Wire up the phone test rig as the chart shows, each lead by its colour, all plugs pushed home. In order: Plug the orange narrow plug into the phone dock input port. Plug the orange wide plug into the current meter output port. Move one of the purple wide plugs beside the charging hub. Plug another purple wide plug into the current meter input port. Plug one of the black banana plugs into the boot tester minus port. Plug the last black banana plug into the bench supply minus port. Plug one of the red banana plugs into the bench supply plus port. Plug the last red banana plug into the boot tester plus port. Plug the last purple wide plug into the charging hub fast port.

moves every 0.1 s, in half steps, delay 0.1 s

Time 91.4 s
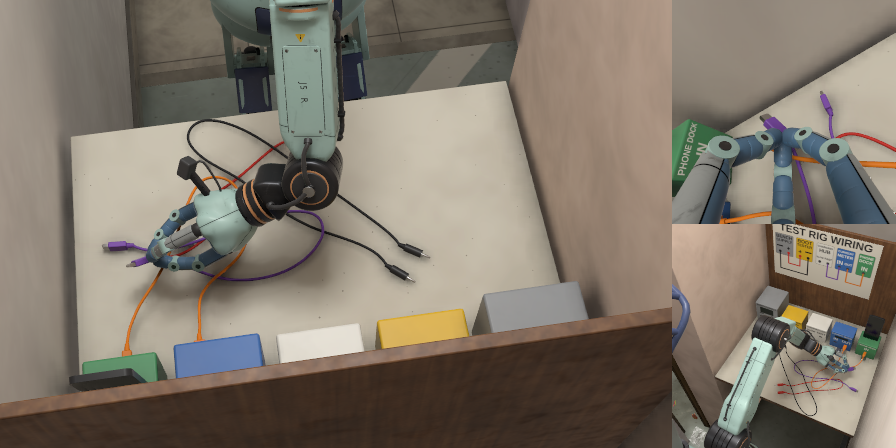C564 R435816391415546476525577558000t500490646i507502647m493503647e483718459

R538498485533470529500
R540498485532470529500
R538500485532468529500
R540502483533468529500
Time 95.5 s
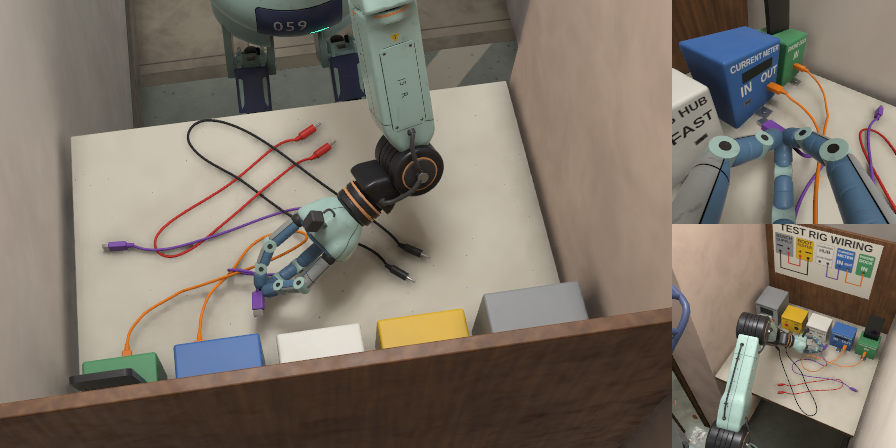C564 R472818383426543449465540585000t500490646i507502647m494503647e499720462

R529502513477530459500m506497497
R526504512477528459500
R524504512476528457500
R522508510478528457500
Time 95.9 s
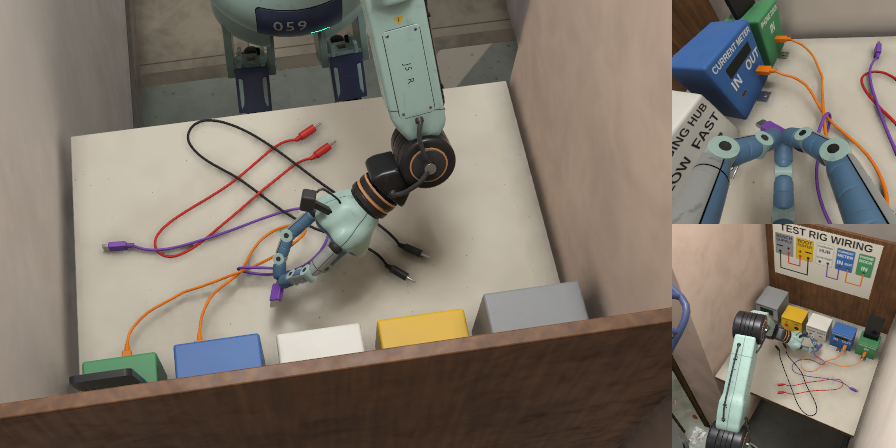C564 R478820386431557456500561579000t500490646i507502647m494503647e499716465

R519510507479528459500
R514514502477528459500
R510518496476528457500
R501524492476528457500
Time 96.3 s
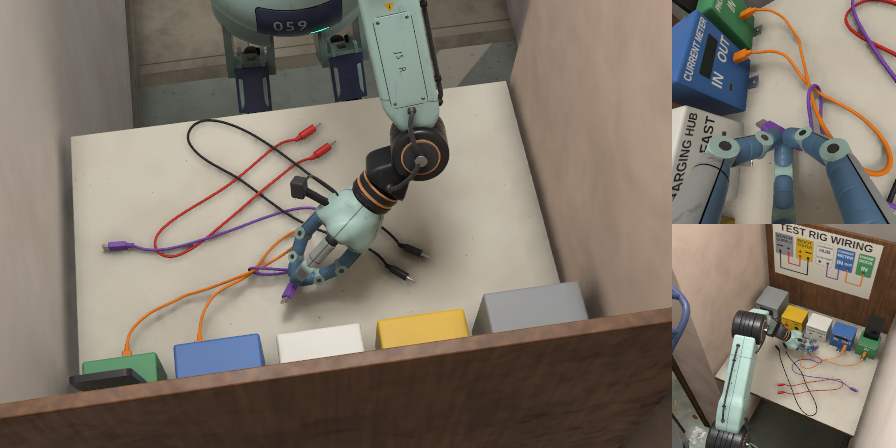C564 R482823387442570458536568564000t500490646i507502647m494503647e497713466

R493528485479526459500
R484530480482522467500
R480524481488516478500
R488514488494508489500
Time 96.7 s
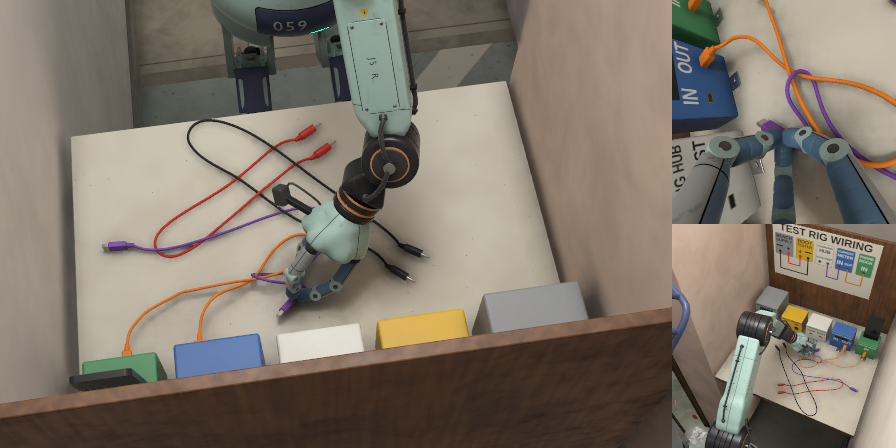C564 R479829383453577457562563547000t500490646i507502647m494503647e492714464

Rm505498497
R498502500
hold
hold
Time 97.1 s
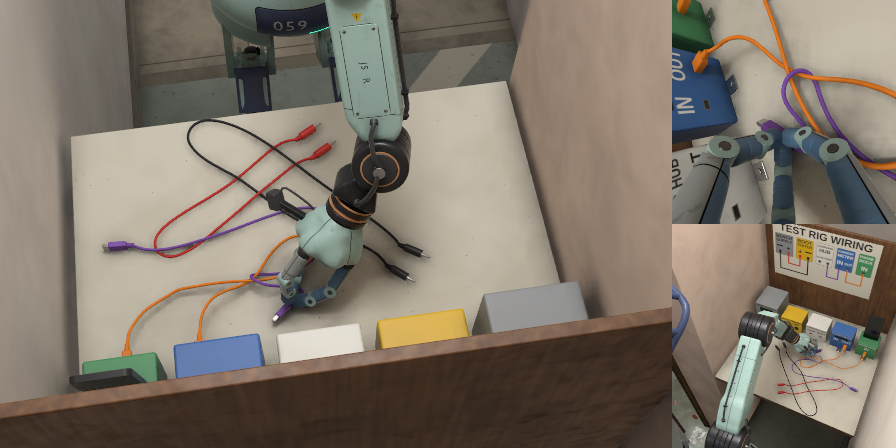C564 R479830383454578457563563545000t500490646i507502647m494503647e492714464

Rt500499500i498501498m501500498
R498504500502498500500t500494501i505505500m494504500
Rt500491501i510508500m490507500
R500502500t500491501i511508501m489507501
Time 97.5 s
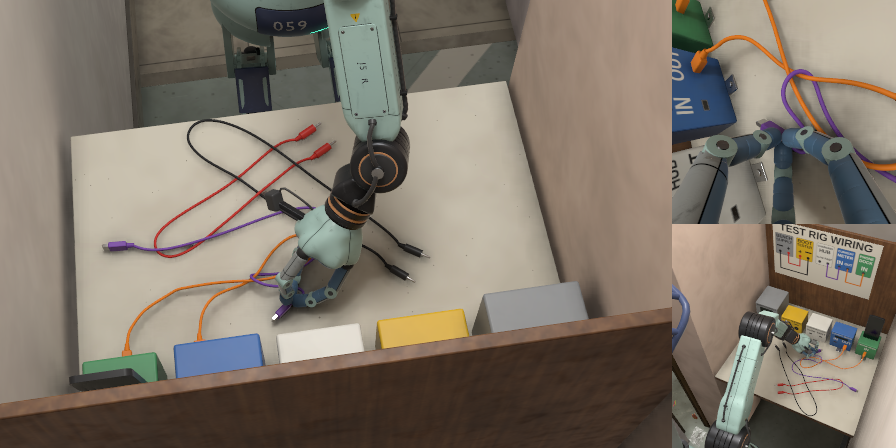C564 R478830383454578457563562546009t500485646i510505646m490505646e492714464

Rm490507501
R500498500t500498500i506504501m496503501
R500492500i505503500m499501500
R500484500i504503500
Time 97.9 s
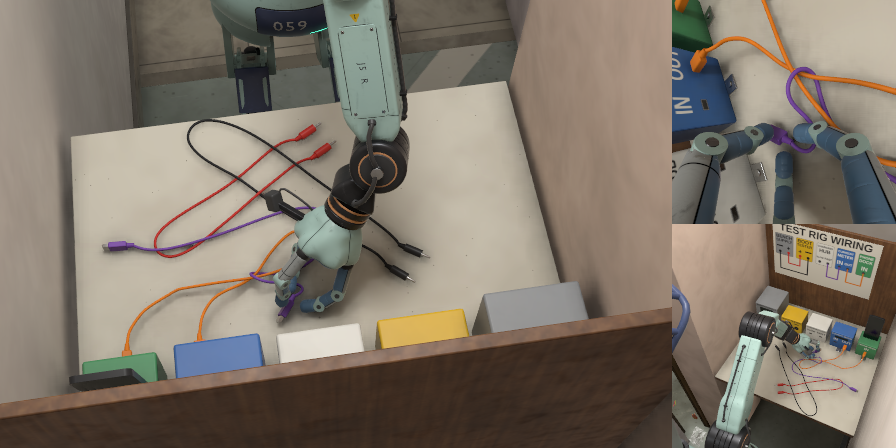C564 R479829383454578457563562547025t500480647i518510646m482511647e492714464

R500480500m501499500
R502478500498498502500i499500500
R506486501497488507500i497498500
R510492500494476509500
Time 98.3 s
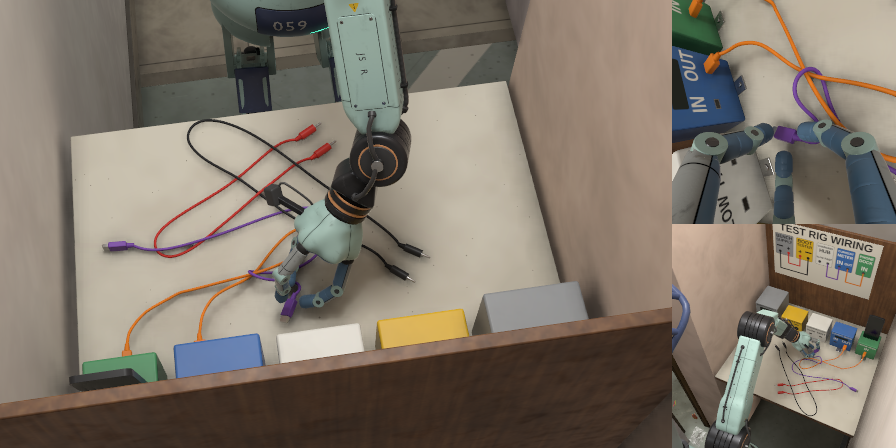C564 R479825383454577455560564548025t500480647i519511646m483510647e492711466

R510496500492470510500
R513496502492470512500
R513498502494472511500
R512498500492470512500
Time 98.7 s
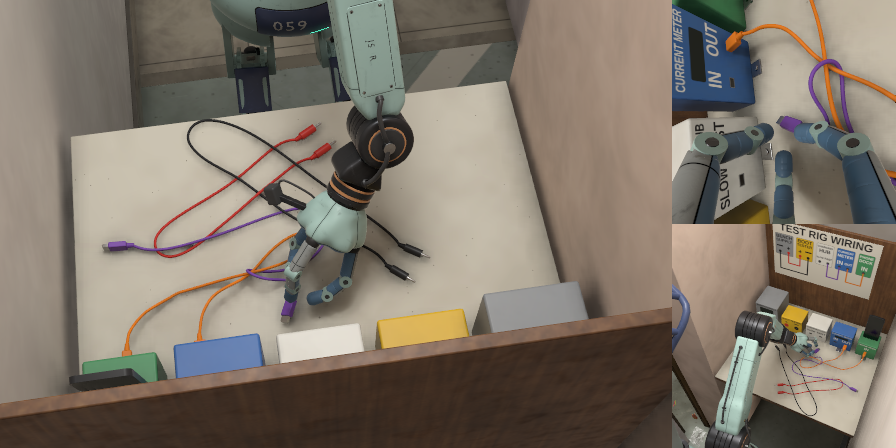C564 R482824383460570441543571556024t500480647i517510646m483510647e492709468

R512496500492470512500
R510496500494472509500
R508498501495482505500
hold
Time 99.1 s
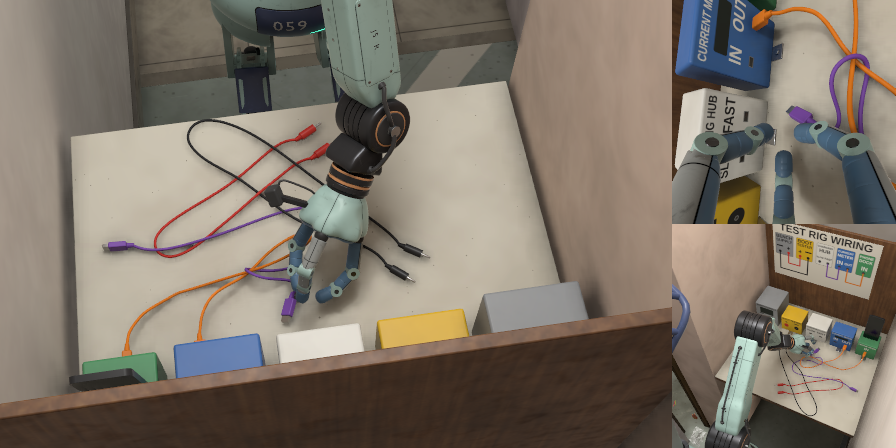C564 R484824383468565431527576559024t500480647i517510646m483510647e491708469

hold
hold
R478486516500508500500
R455472530500514500500
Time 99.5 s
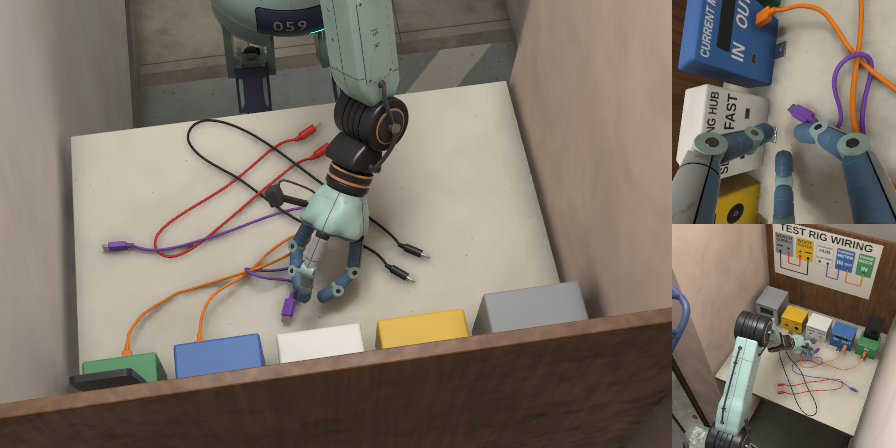C564 R483823384466564431528576558024t500480647i517510646m483510647e491707469

R426470540500520500500
R402478544500522500500
R392484541500522502500
R387488538500524502500
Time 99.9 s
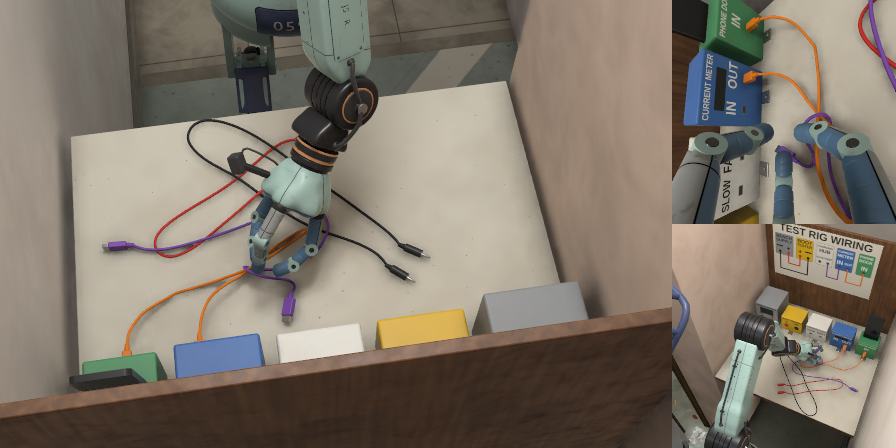C564 R463817393457564437536577553024t500480647i517510646m483510647e483701474

R389496536500524500500
R386504534500522500500
R384514533500524502500
R391520525500524502500
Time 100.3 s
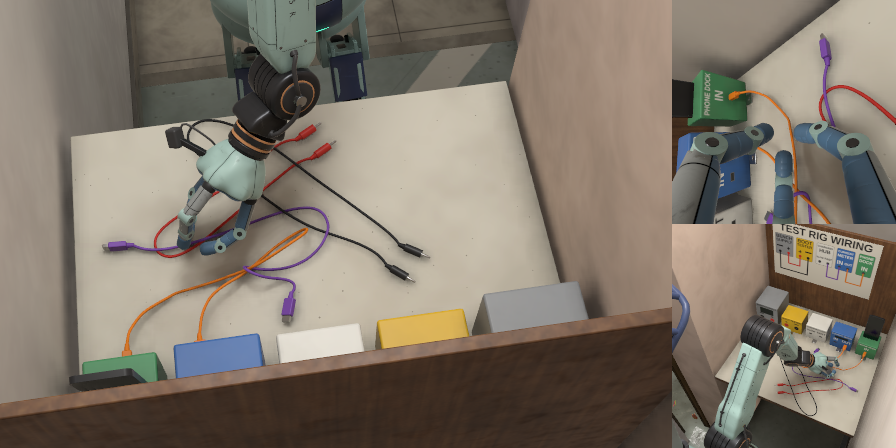C564 R438818400447564445545577546024t500480647i517510646m483510647e474700474

R417528515500520500500
R450530505500514500500
R478520502
R496506501
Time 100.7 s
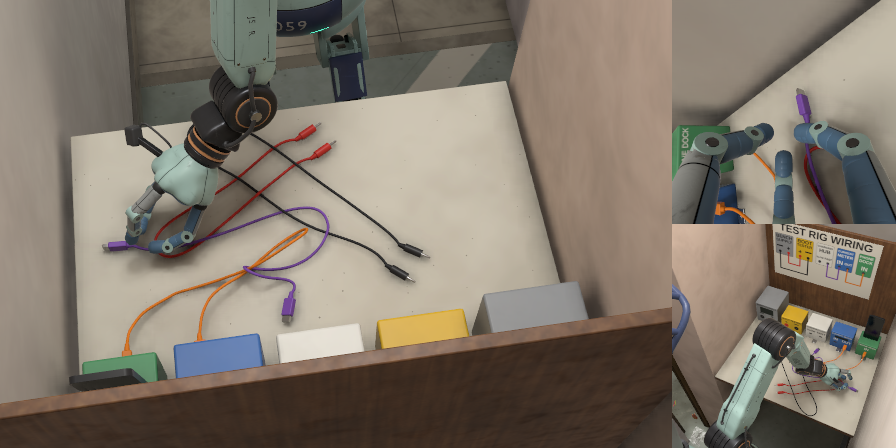C564 R425823402441564451550576541024t500480647i517510646m483510647e469705470

R500500500
hold
R498500498500502500500
R488506500500512500500
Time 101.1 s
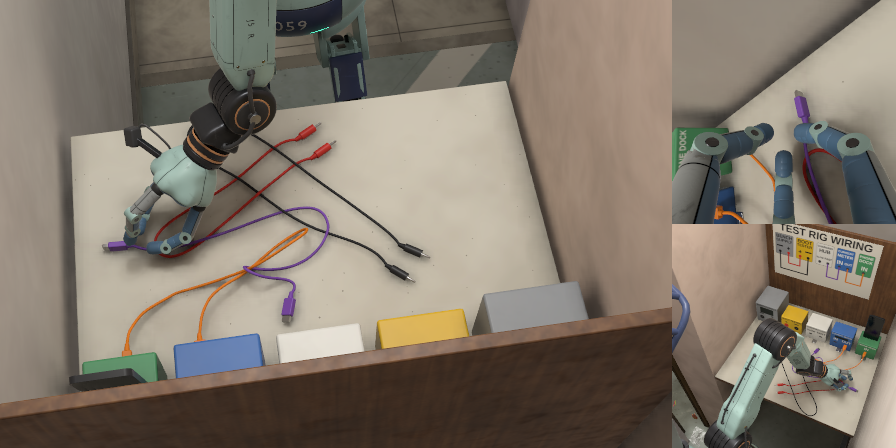C564 R425823402441564452550577541024t500480647i517510646m483510647e469705470

R476510502500522500500
R468512502500526500500
R470514501500524500500
R482518501500516500500
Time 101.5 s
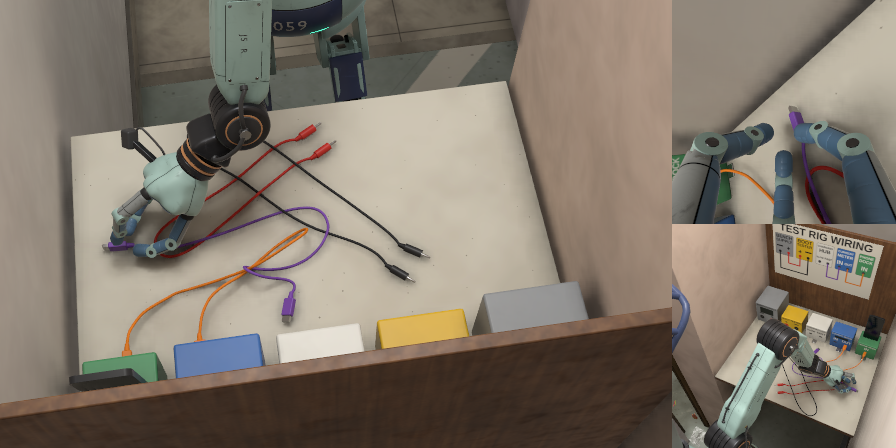C564 R419826403433564462556577532024t500480647i517510646m483510647e468708466

R494524501
R500522500
R500518500
R500508500
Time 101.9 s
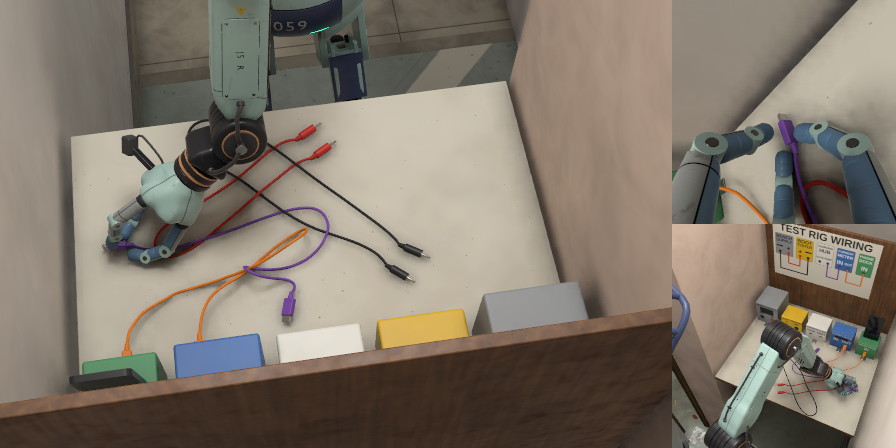C564 R418830403432564464557577530024t500480647i517510646m483510647e468711464

Rm500501500
Ri500502501
Rm500502500
Rt500505500i496500501m504500500
R500504500i496499500m504499500
Rt500505500i495499500
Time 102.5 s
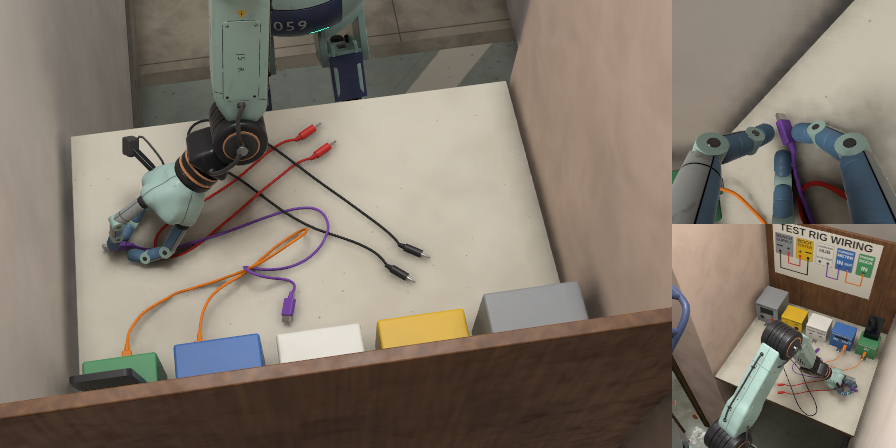C564 R418830403432564464557577530017t500483647i515507646m485507646e468712463

R500504500t500505500i495499500m504499500
R498506500t500505500i496499500m504499500
Rt500505500i496499500m504499501
Rt500502499i499501500m501501500
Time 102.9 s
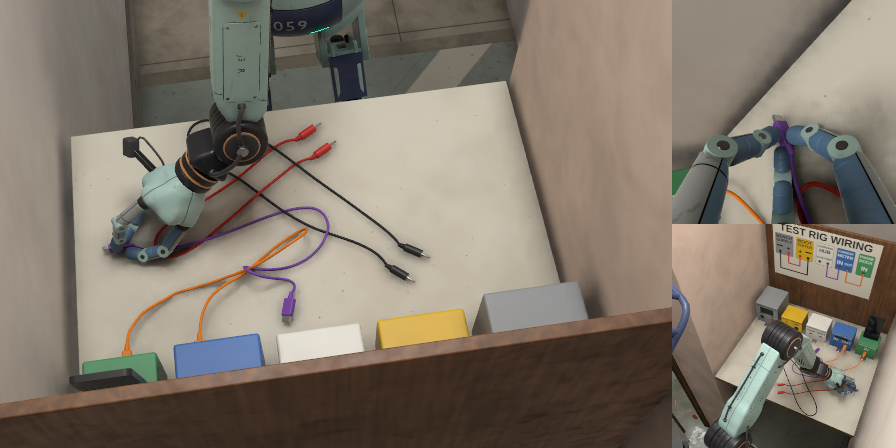C564 R418831403432564464557577530008t500487647i511505646m488505646e468712463

Rt500506497i493498497m506498497
Rt500508496i491496496m508497496
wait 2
R500498500
R500490500
R500480498
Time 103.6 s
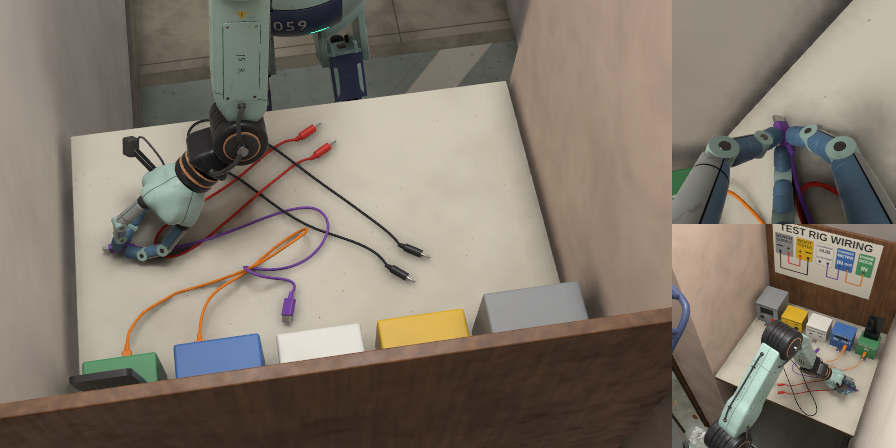C564 R418830403432564464557577530006t500490646i510505647m489505646e468712463

R500470500
R500464500
R500464500
R500476500
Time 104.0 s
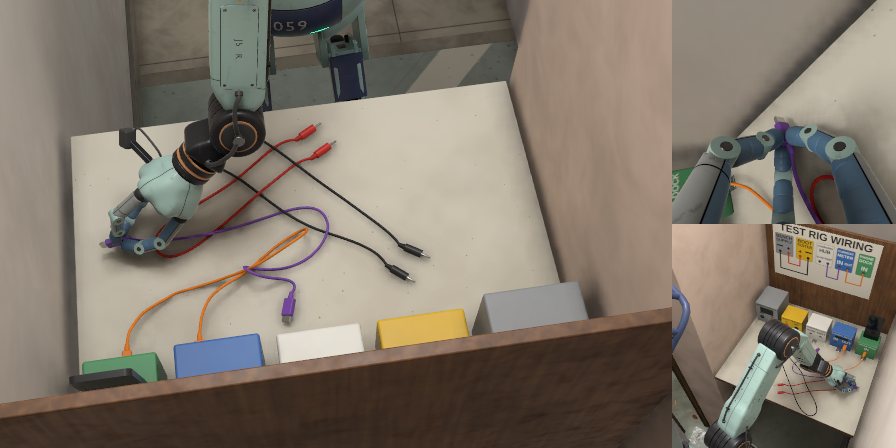C564 R418823403432564464557577530005t500491646i510505647m489505646e468707468

hold
hold
R500500498
R500498498500498502500
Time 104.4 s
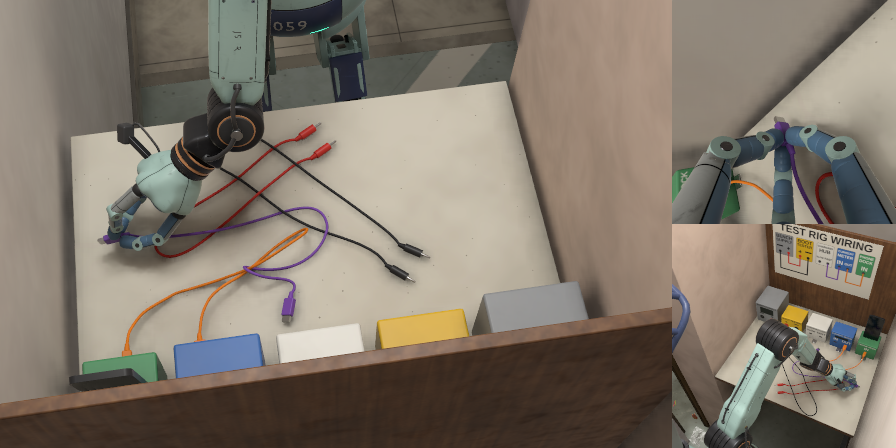C564 R418822403432564464557577530005t500491646i510505647m489505646e468706468

R504492497506492511500
R511488496514484520500
R523486492519476529500
R532486486523470537500
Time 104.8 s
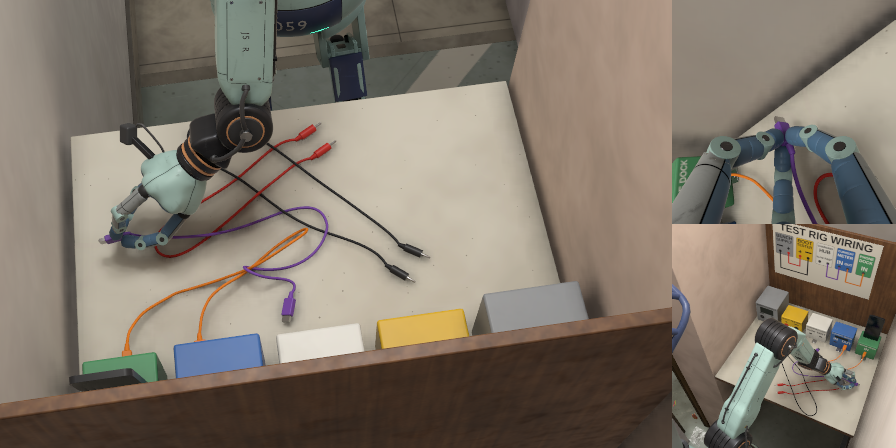C564 R421820402428558462542580543005t500491646i510505647m489505646e471707468

R537488481523468539500
R541492479523468539500
R545496478525468538500
R546498476525468538500
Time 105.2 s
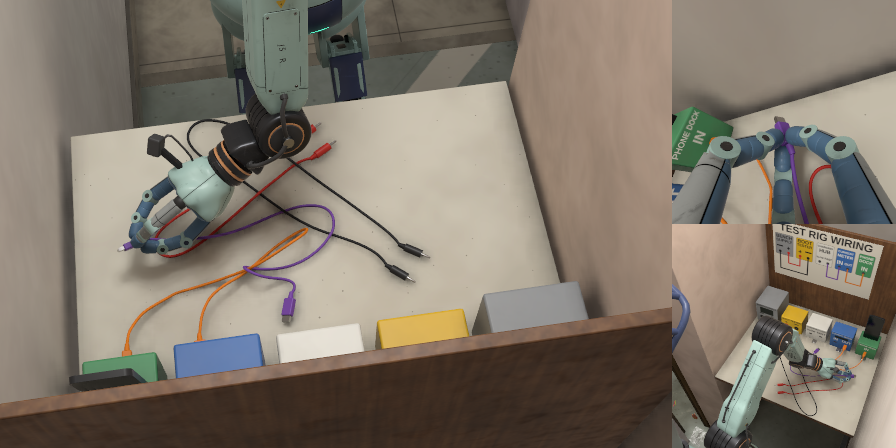C564 R429817397424544453506577563005t500491646i510505647m489505646e477711464

R546500476525468538500
R546500476523468539500
R546502474523466539500
R546504472523466539500
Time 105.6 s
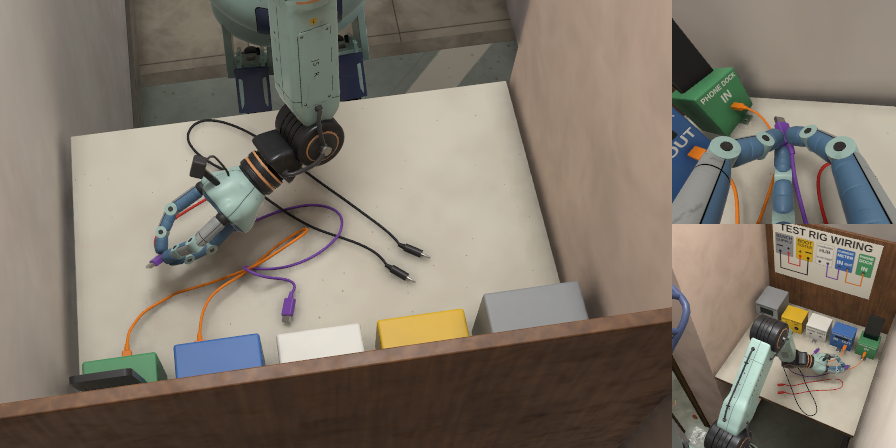C564 R439817391426532441468561573005t500491646i510505647m489505646e483716461

R546506472525468538500
R548506471525468538500
R546508472523468539500
R543510470523466539500
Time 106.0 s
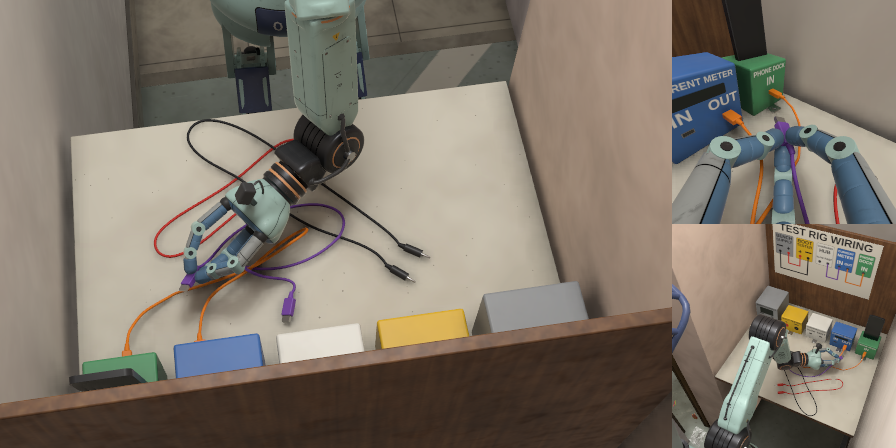C564 R450818385433523429437534570005t500491646i510505647m489505646e487721458

R543512468525466538500
R541514466525468538500
R538518465525466538500
R534522464523468537500
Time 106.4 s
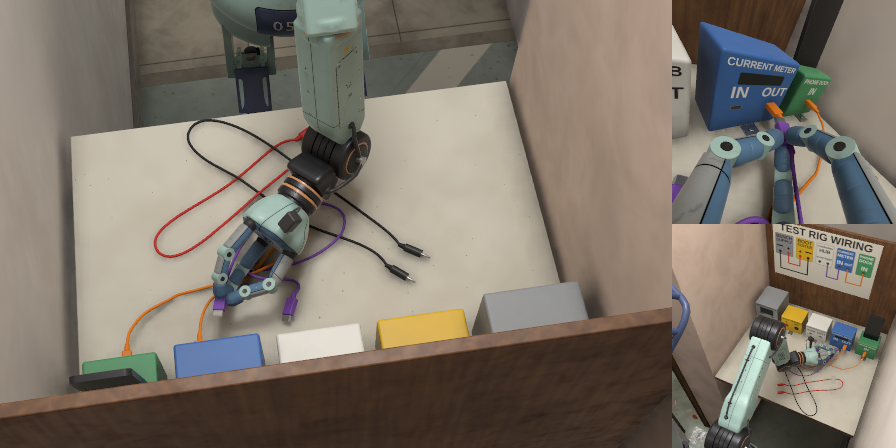C564 R459821377446520418416500555005t500491646i510505647m489505646e488726455

R521522470517474527500
R510518476514482520500
R504512487508490511500
hold
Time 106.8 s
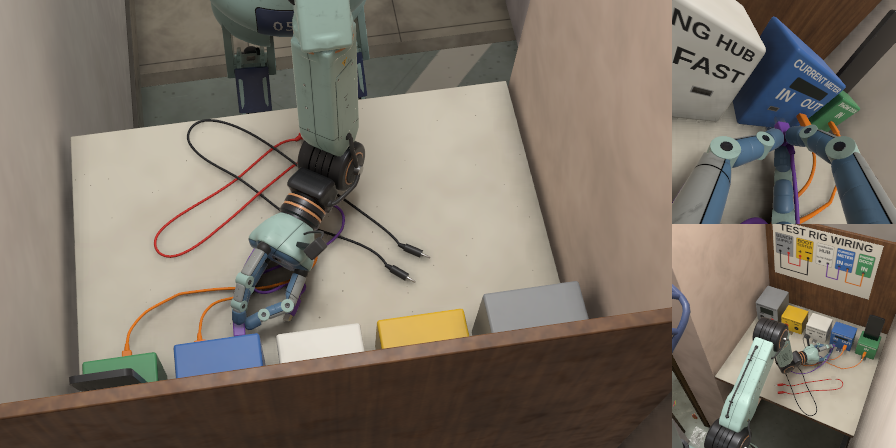C564 R463825372455521413411480541005t500491646i510505647m489505646e487729453

hold
hold
R501500492499500496500
R502498486497500494500
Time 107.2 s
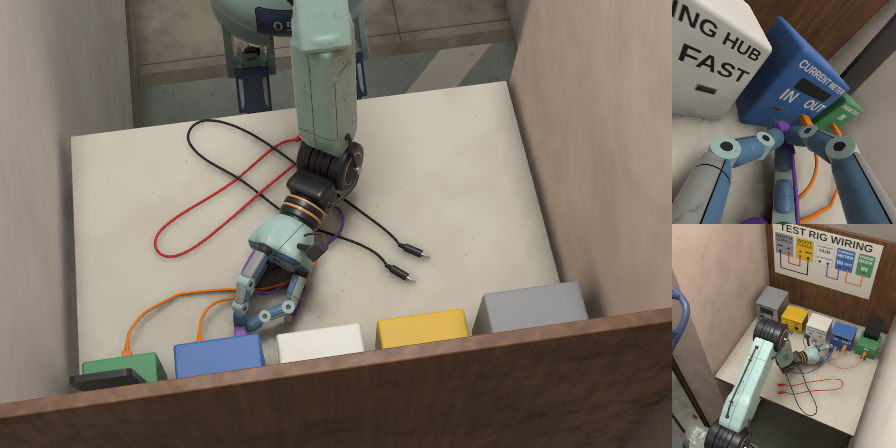C564 R463825371456521413411481541005t500491646i510505647m489506646e487729453

R502498487
R503500491
R501500494500500500500
R501500494
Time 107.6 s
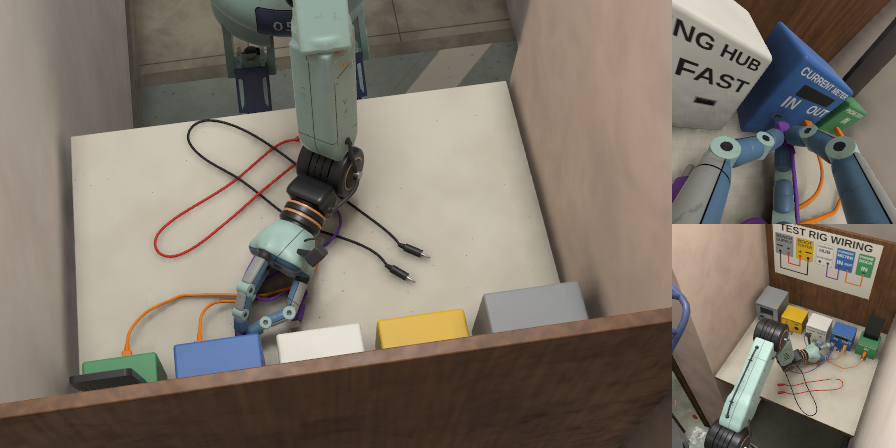C564 R463824369456521413411483541005t500491646i510505647m489505646e487729453

hold
hold
R500500498
hold
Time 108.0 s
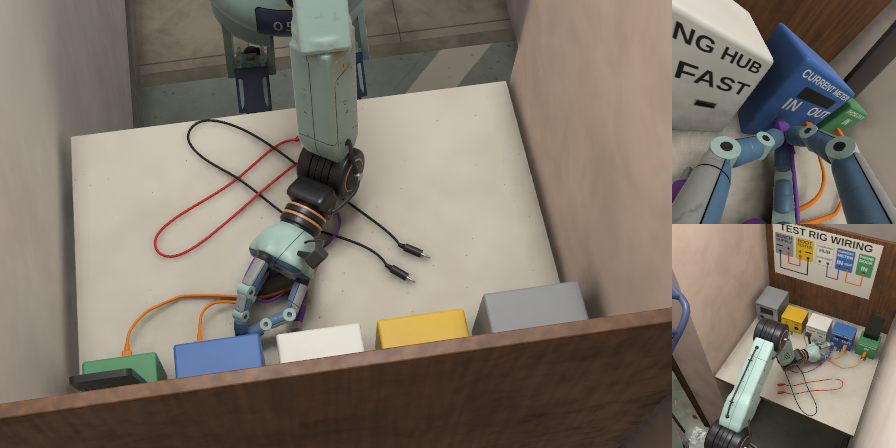C564 R463824369456521413411483541005t500491646i510505647m489505646e487729453

hold
R500500498500498502500t500506497i490495494m509496495
R500500498499494504500t500510495i484492490m515492491
R498502498499494504500t500514492i479489486m520489487
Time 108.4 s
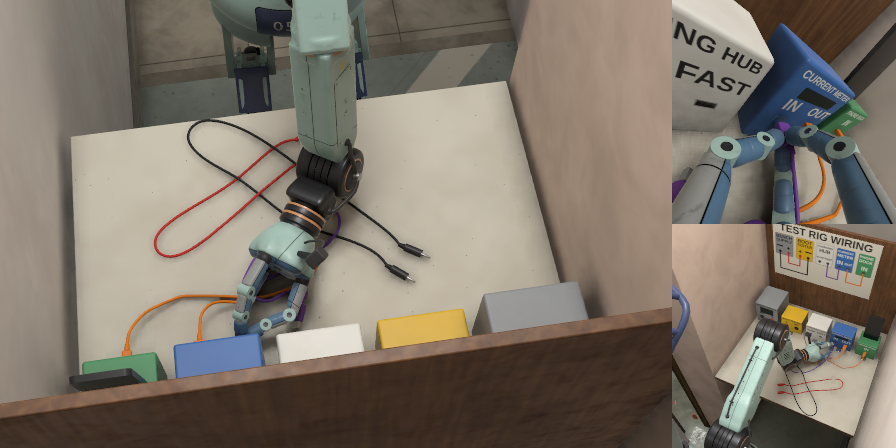C564 R463824369457520412410482539004t500492645i510505646m489505646e486730453

R498502498500494502500
R499500496500496502500
R499500492
R501500492
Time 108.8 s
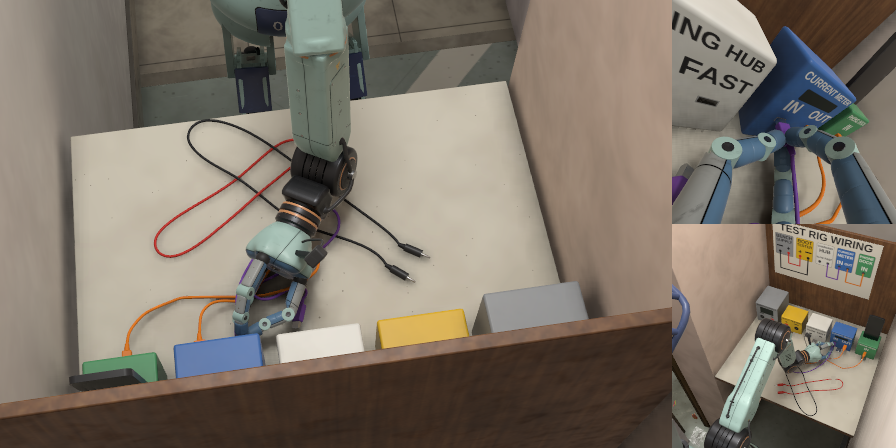C564 R463825368459520411409480537003t500493645i509505646m490505646e485730452

R501500492
R500500490
R500500488
hold
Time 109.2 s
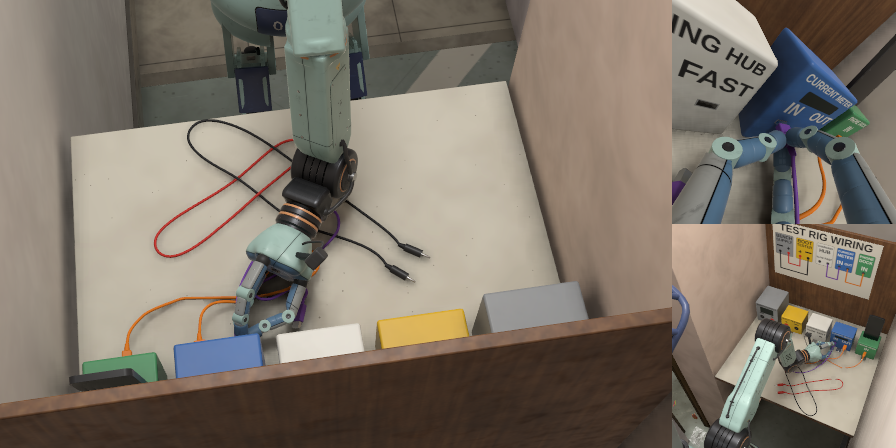C564 R463824367459520411409480537002t500495644i508506646m489502646e485730452

hold
hold
R501502492
R500502490
R500502488
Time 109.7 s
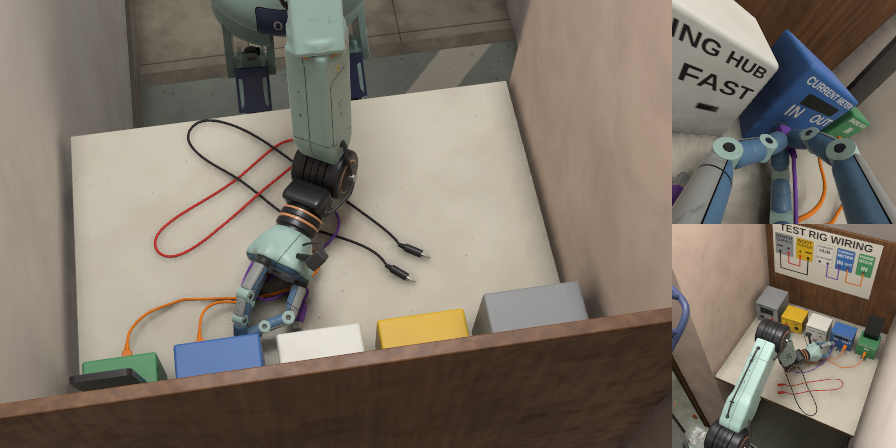C564 R464824367459520411409480537001t500495643i508507646m489502645e485730452

R500502488
R502502486
R501502484500498500500
R500502486
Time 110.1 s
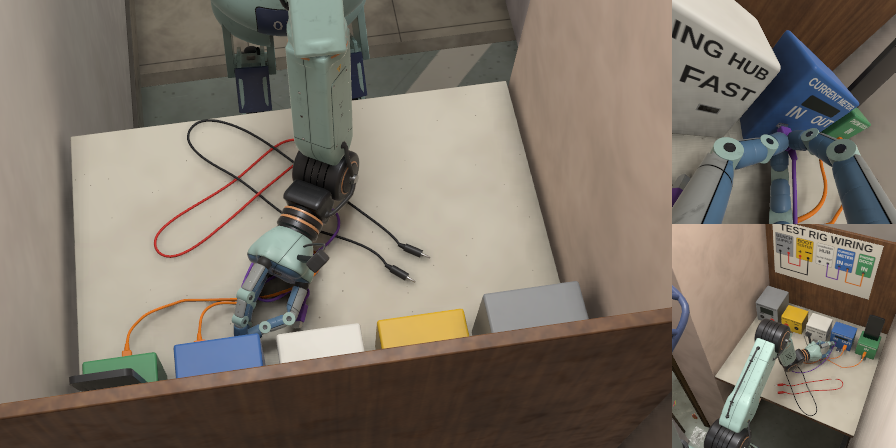C564 R464824366459520411409480537001t500497642i507508646m489501645e485731452

hold
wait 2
R500502486
hold
hold
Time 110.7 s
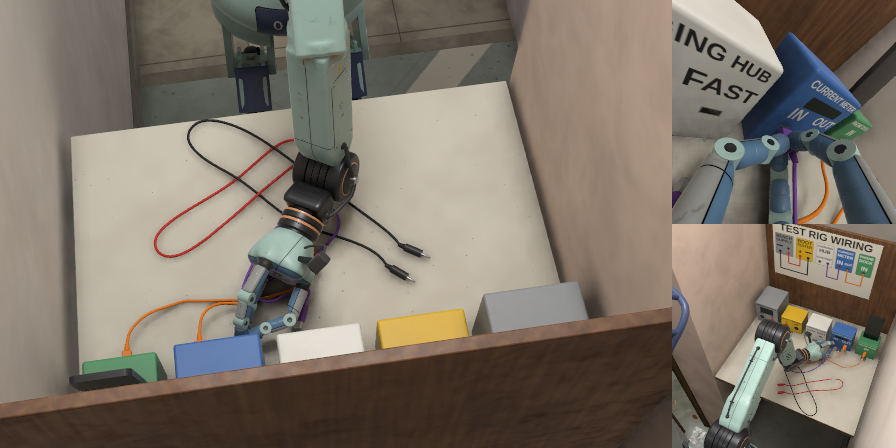C564 R464824366460520411409480537000t500498642i506508646m488501645e485731452

hold
R498502490t500505497i485487489m518494489
R497502492t500498501i493492495m510498495
R497502494t500490504i502498500m501503500
R497502496500500500500t500488504i506500501m498505501
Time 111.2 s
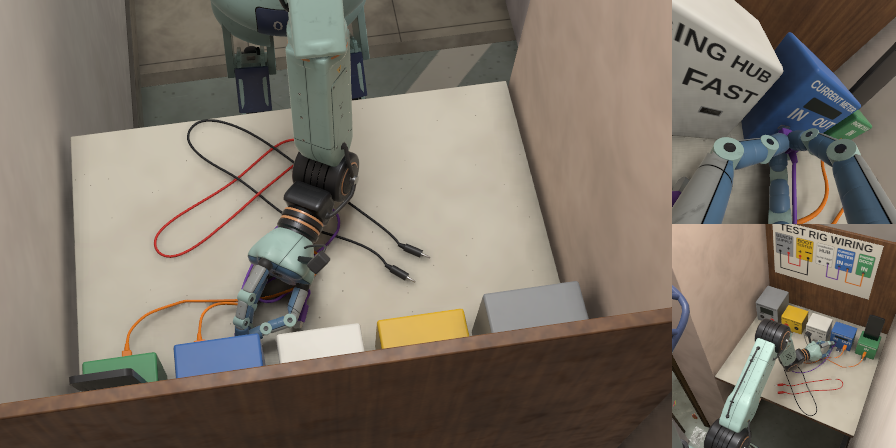C564 R464824366460519411409480536003t500495643i507507646m487500646e485731452

Rt500488504i506500501
Rt500495502i505501501m499506501
Ri502500501m501506501
Rt500501500m501505500
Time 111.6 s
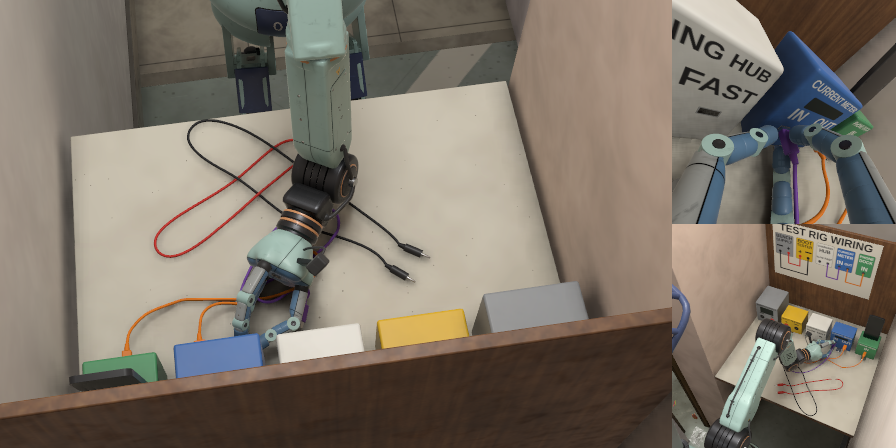C564 R464825366460520411409480537015t500485647i514507647m486507647e485731452

Ri499500500m501504500
Rm501502500
hold
Rm502500500
hold
R497500507
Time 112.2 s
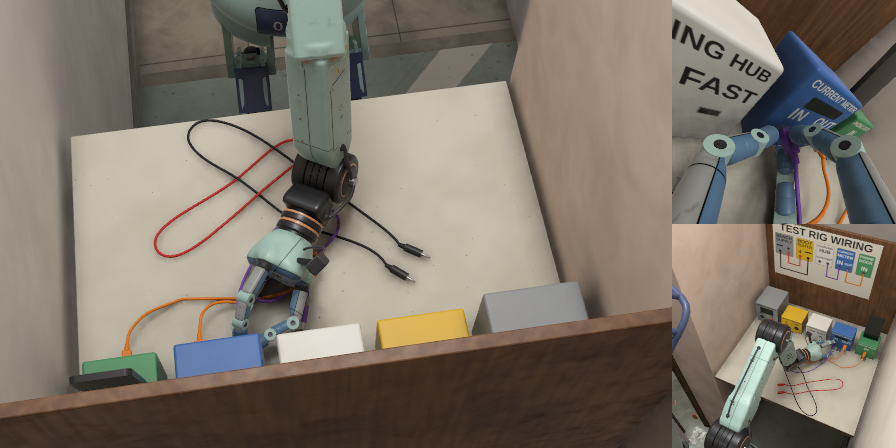C564 R464825366460520411409480537015t500485647i513508647m487509647e485731452

R494500513m502499499
R493502516
R495502515m502499499
R494502513
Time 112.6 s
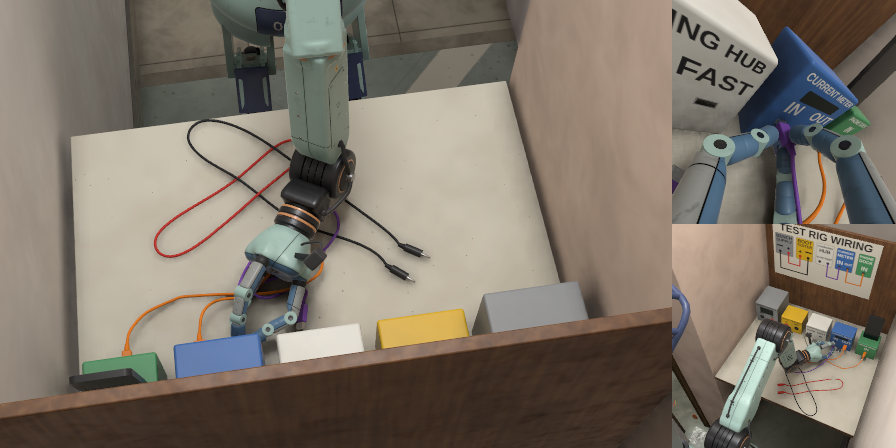C564 R463825368460520411409480537013t500485647i513507647m488509647e485730452

R494502513m500499500
R495500509
R499500504
Rm500499500
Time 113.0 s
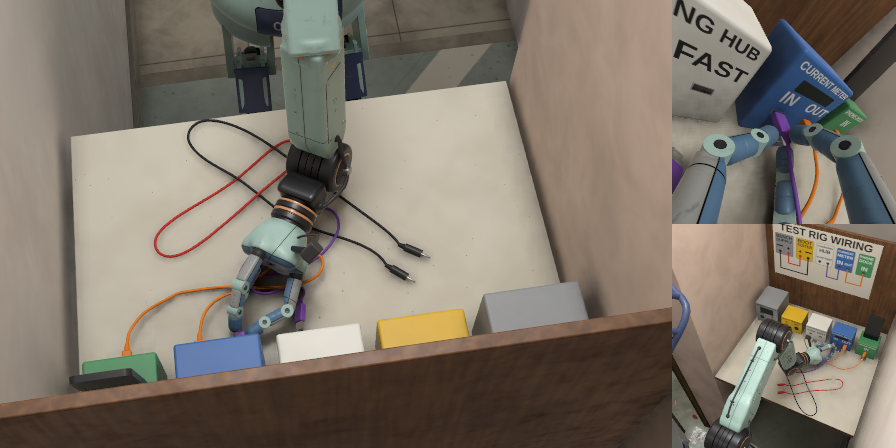C564 R462825370460520411409480536013t500485647i513508647m488507647e484730452

hold
Rm499499500
Ri495497500m504497500
hold
Ri497498500m505497500
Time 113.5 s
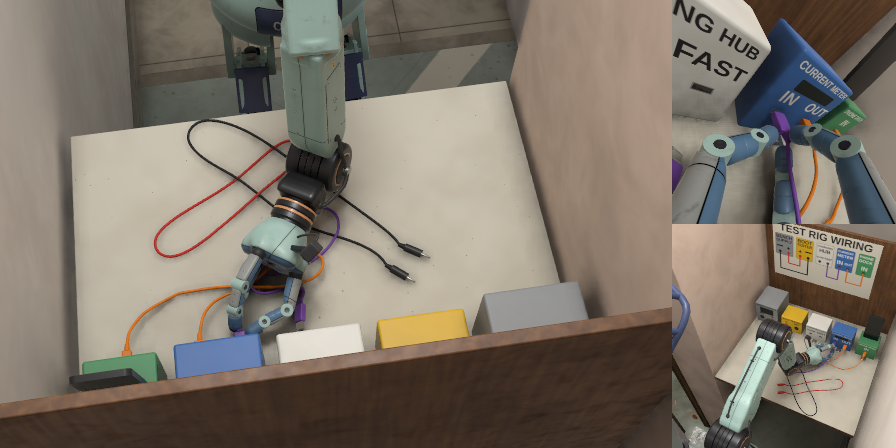C564 R462825370460520411409480536012t500485647i512507647m488507647e484730452

Ri500500499m506497499
Rm507497499
Rm507496499
Rm507496499
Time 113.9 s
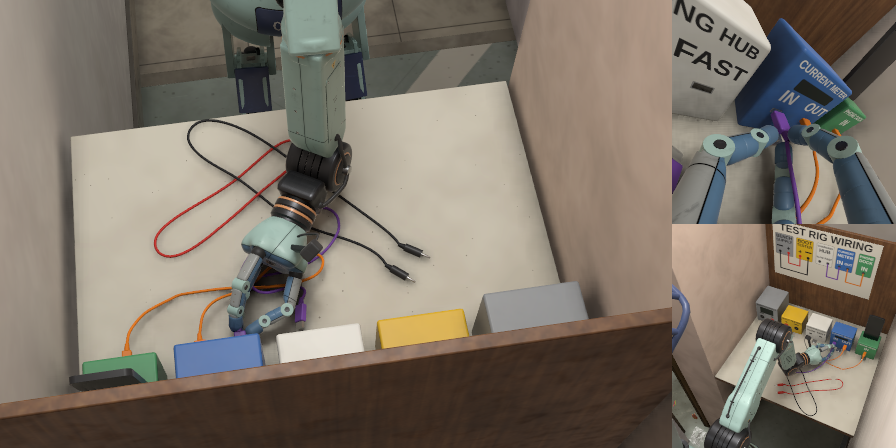C564 R462825371460520411409480537009t500485647i513507648m492504648e484730452

Ri497499499m506497498
Rt500506498i491496496m509495494
Rt500509496i487494493m512493491
Rt500509496i486494493m513493491
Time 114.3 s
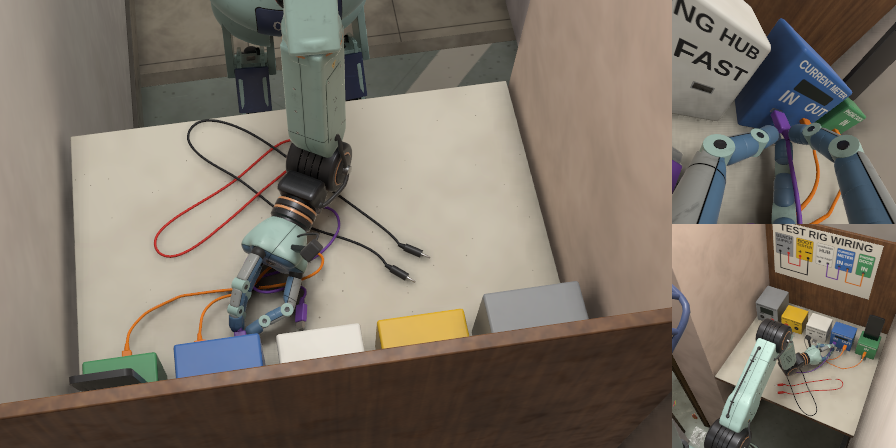C564 R462825371460519411409480537007t500486647i513506647m495503648e484730452

Rt500510495i485493492m514492490
Rt500509496i483492491m516491489
R499500494t500511495i481491489m518490487
R501500492t500512494i479490488m520489486
